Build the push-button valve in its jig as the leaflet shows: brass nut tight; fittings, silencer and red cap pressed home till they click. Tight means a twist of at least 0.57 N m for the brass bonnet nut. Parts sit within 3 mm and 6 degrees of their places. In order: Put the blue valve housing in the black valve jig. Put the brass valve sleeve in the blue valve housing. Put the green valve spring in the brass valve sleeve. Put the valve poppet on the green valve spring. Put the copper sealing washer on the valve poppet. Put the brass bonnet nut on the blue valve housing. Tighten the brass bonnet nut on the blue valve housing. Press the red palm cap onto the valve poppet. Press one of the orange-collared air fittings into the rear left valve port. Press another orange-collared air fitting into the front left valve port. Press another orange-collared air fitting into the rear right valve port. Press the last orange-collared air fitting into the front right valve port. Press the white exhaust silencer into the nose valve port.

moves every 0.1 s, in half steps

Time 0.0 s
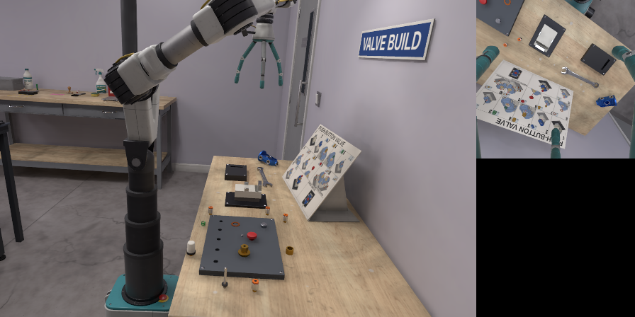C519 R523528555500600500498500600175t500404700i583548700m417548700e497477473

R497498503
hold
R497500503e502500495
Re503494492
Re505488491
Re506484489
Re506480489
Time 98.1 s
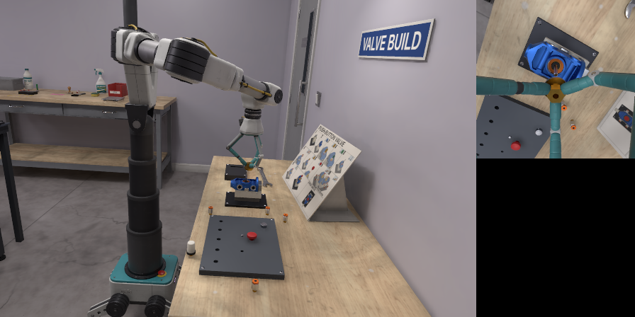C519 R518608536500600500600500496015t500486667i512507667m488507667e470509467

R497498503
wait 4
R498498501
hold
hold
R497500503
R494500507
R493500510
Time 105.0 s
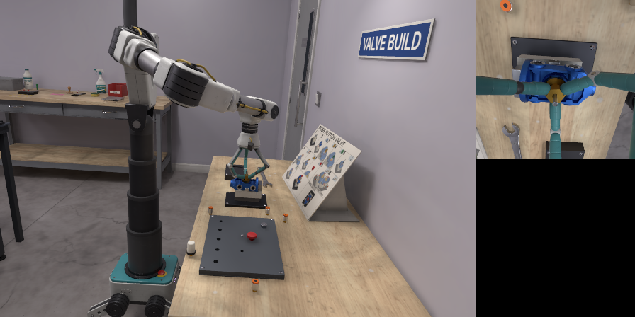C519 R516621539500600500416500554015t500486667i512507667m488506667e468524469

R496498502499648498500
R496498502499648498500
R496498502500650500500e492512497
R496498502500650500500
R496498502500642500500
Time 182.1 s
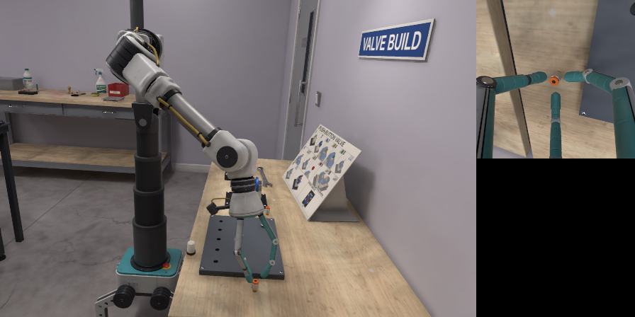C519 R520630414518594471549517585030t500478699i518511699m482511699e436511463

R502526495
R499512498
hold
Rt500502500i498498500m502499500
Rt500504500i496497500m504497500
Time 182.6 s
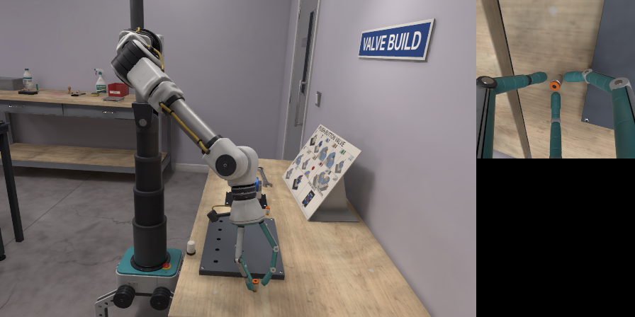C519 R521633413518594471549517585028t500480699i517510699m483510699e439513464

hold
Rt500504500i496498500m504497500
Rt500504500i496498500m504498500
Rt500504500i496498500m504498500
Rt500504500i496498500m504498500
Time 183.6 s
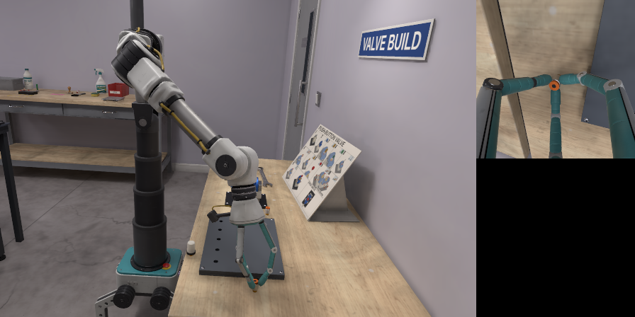C519 R521633413518594471549517585013t500487699i511506699m489506699e439513464

hold
R497476508502502499500
R497458514504502500500
R498450536517504499500
R499456562531508497500
R499468598551514497500
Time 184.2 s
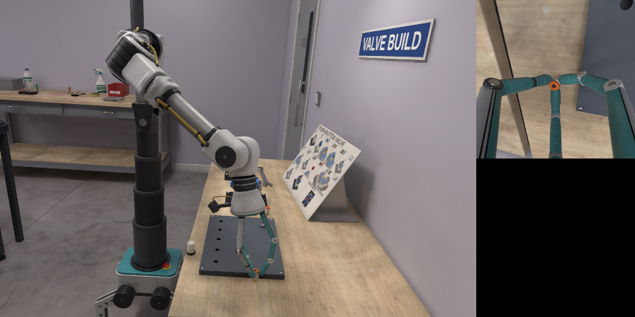C519 R521628418518596478551510585013t500487699i511506699m489506699e435511463

R501478626567518499500
R502484645578520503500
R504486653586520506500
R505488655589522509500
R505490657591522513500e556556523
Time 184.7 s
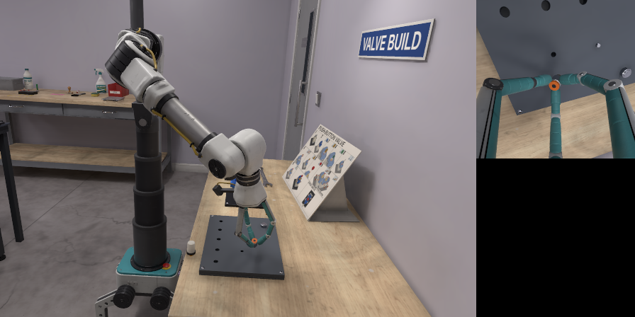C519 R521625449515595527563470571013t500487699i511506699m489506699e436514463

R505492657590520517500e567568534
R505494657590518522500
R506494659587514525500
R505496661582512527500
R504496664577508527500
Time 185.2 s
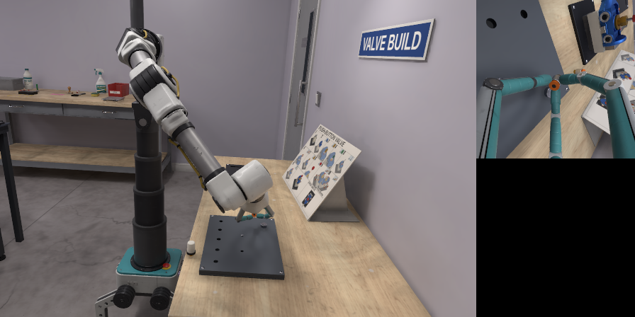C519 R523623484509564576577447535013t500487699i511506699m489506699e449529471

R502498665570506526500
R500502655558502523500i491494497m509494497
R500504640546500519500
R498506615530500513500
R497506589517500508500
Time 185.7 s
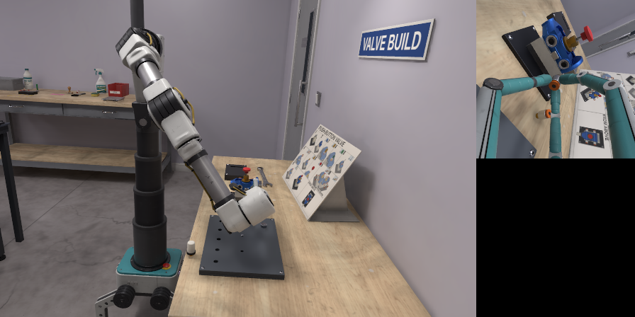C519 R524622515503530595586451513013t500487699i511506699m489506699e456545481

R495504554
hold
hold
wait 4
R495496502
hold
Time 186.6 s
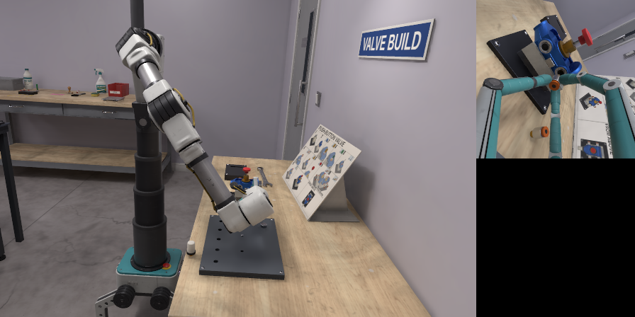C519 R523622522502527596587452512013t500487699i511506699m489506699e455545481

hold
hold
hold
R496496506
R498494510
R497494514498500501500
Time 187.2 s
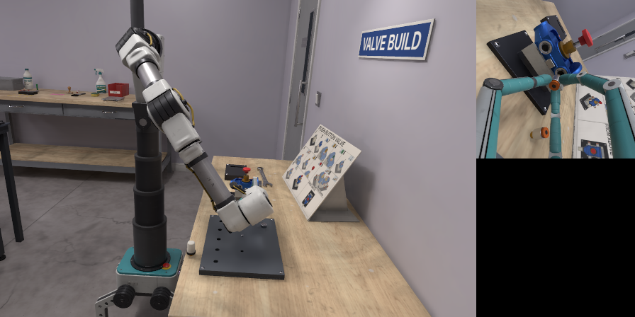C519 R523622522502528596587452512013t500487699i511506699m489506699e455545481

R497494514
R497494514497500499500
R497494514
R498494516
R496494517
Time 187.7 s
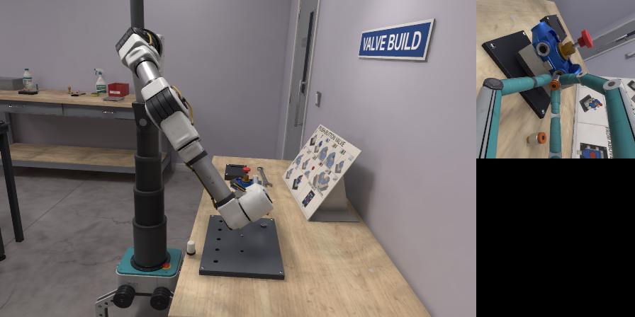C519 R523622525502529596587452512013t500487699i511506699m489506699e454543480

R497496519e505496502
R497496519
R497496519
R496496517
R497496519
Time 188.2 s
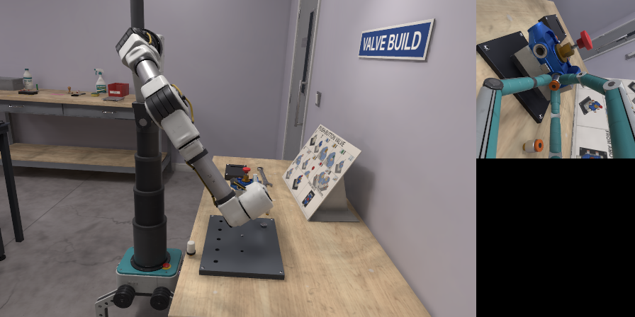C519 R523622527503529596587452512013t500487699i511506699m489506699e454541479

R497496519
hold
hold
R497496512
hold
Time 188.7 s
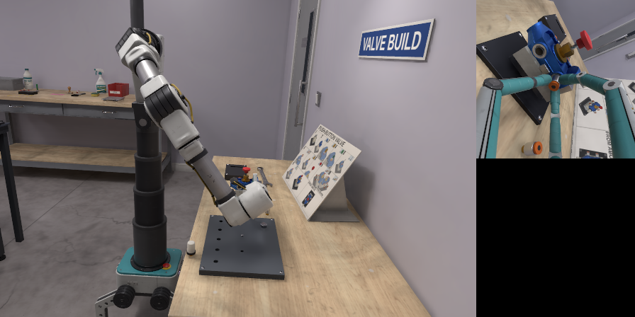C519 R524622528503529596587452512013t500487699i510506699m489506699e454541478

hold
R497496503
R496496495t500506498i494496498m507496497
R496496495t500502499i498499499m503499499
R496496495t500499500i501500500m499500500
Rt500499500i501501500m499500500
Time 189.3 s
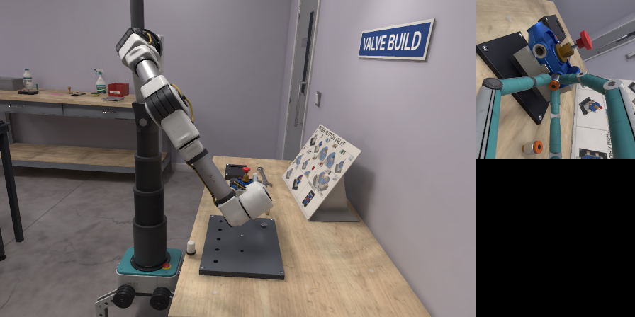C519 R523622528502529596587452512015t500485699i511506699m488506700e454541479

Rt500498500i501501500m498501500
Rt500498500i502501500m498501500
Rt500497500i504502500m497502500
Ri504502500m497502500
Rt500498500m498502500
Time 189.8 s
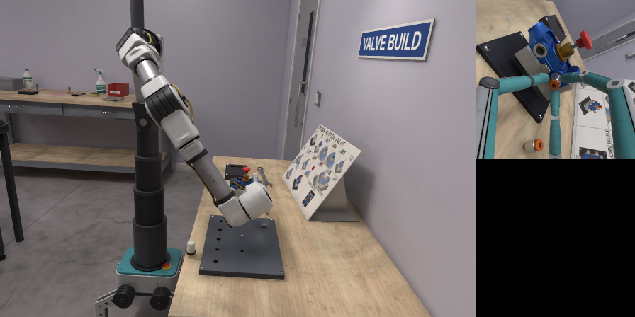C519 R523622527502529596587452512023t500482699i515509699m484508700e454541479

hold
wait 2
R497496499
R497494484
R496490467498500495500t500498501i502502501m498501500
R499486457490496478500
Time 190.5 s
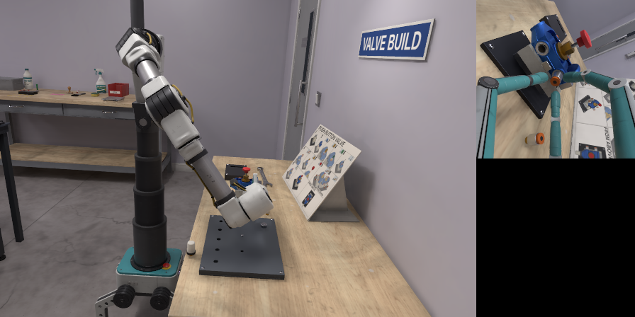C519 R523621524503529596586450513028t500480700i517510700m482510700e454542479

R500484456482490460500t500498500i502501500
R505486467472482442500
R506490480467476429500
R509494490461470421500
R508494494460466419500
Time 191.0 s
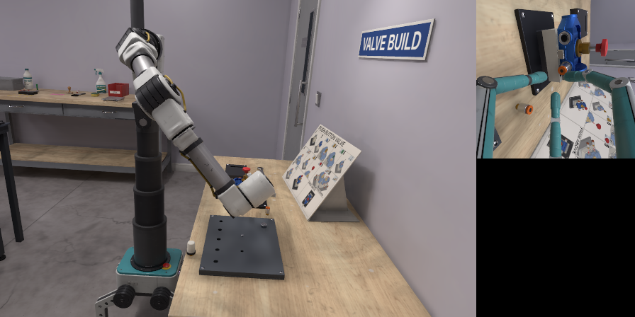C519 R525621517506546588554424536030t500478699i518511699m482510700e450534473

R507494497458462420500
R508494499457458421500
R508494499456454423500
R508494499455450428500
R508494499454446431500
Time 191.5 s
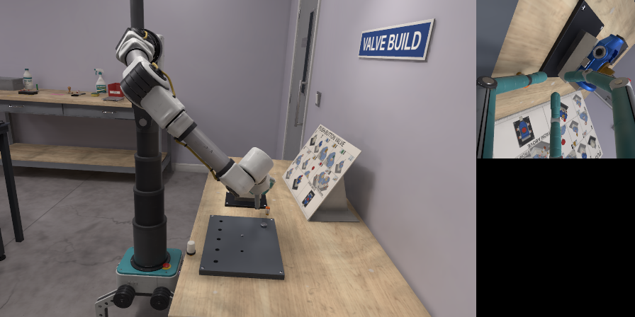C519 R528622515512567574493427568030t500478699i518510699m482510700e443526468

R511494500453444433500
R509496500452442436500
R509496500452440440500e490474491
R509496500452436445500e498476495
R509498500450432450500e505478498
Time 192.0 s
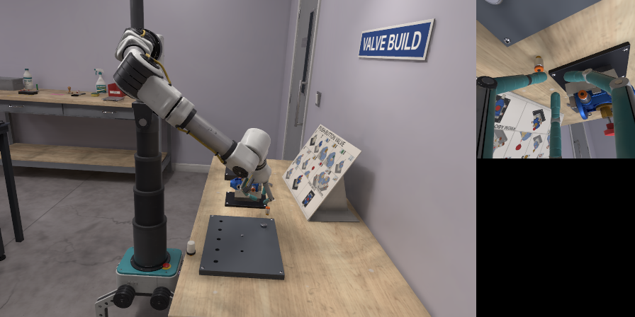C519 R530623514517582554437467571030t500478699i518510699m481510700e439520465

R512498501449430454500
R511498500448428457500
R513498499451432463500
R511498500452436466500
R509498500461448476500
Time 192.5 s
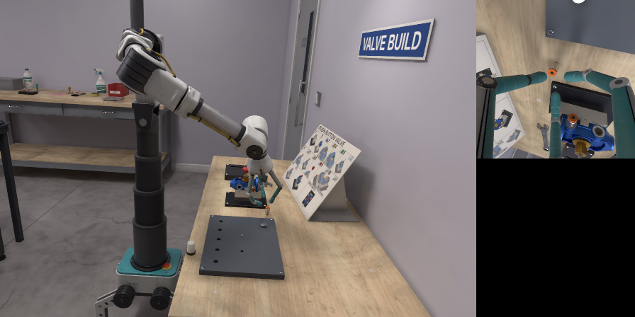C519 R533624511521592532407509536030t500478699i518510699m481510700e441517465

R504498500470460482500
R503498501483476490500
hold
hold
hold
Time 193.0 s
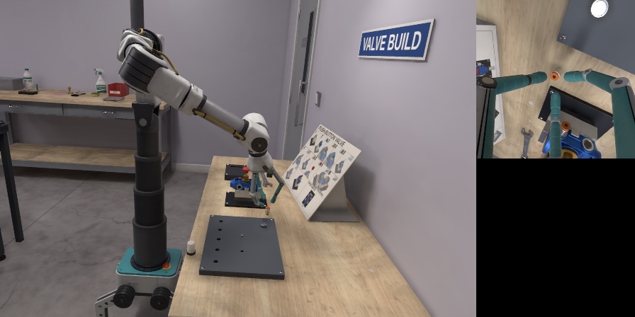C519 R534625511523594526404517521030t500478699i518510699m481510700e442516466

hold
R503516507
R507534510
R508544514498500501500
R507542512
R505528511
